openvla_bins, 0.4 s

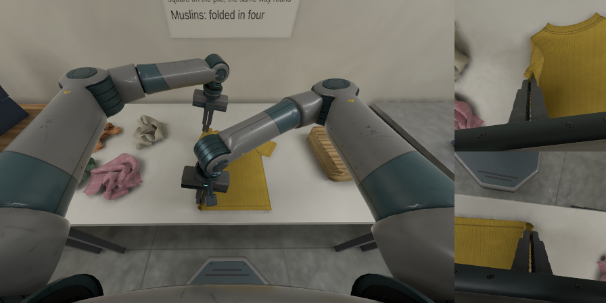R -94 169 545, -24 64 73, -97 -16 -17, 5. L -96 -103 696, -23 64 73, 97 14 19, 4. Base. Head 0 49. Camera 576, 0 -66 -75

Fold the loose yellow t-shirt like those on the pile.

136 128 128 128 121 134 14 153 129 129 122 133 147 1 128 128 128 128 128
